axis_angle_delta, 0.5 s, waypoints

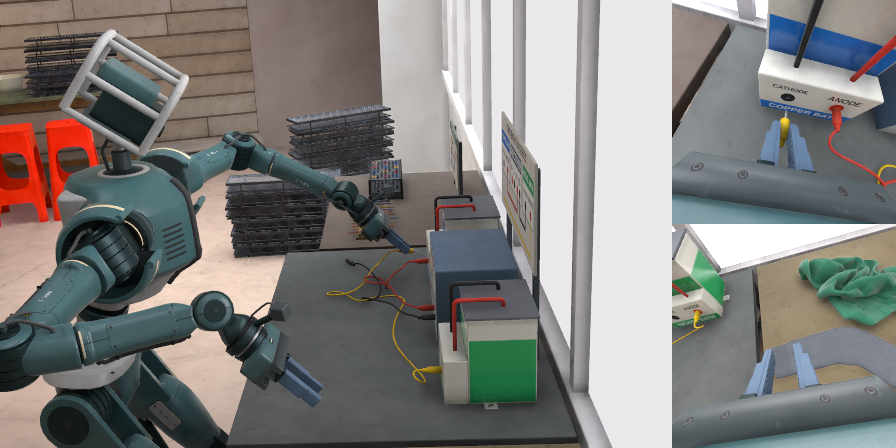R 422 -421 951, 71 1 -70, 1 -100 0, 26. L 582 490 860, 71 -1 -71, -1 -100 0, 11. Base. Camera 571 -1661 1638, -7 95 -31, 100 6 -6

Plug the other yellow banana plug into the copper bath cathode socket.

right position: 0.0 0.0 0.0
left position: 0.4 0.0 -0.1; rotation: 0.00 0.00 1.00 1.0; gripper: 0.0
base: 0.0 0.0 0.0
